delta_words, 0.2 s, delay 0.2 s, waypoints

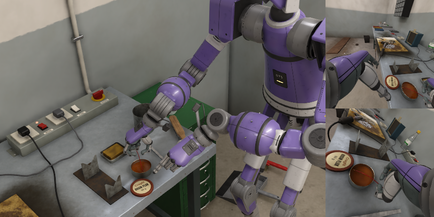R -153 1004 1162, 1 100 0, -99 1 -17, 6, tips 17 32 106, 18 62 108, 7 44 74, -10 40 66. L -45 884 988, -49 79 37, 62 1 78, 66, tips 15 9 124, 15 -101 125, 6 -44 74, -10 -40 66. Camera 1031, -4 57 82, 100 7 0

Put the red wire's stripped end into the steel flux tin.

R up 13 cw 1 open 1t500500500i500500500m500500500r500500500 L right 0 tipaway 0 open 1t500500500i500499500m500500500r500500500
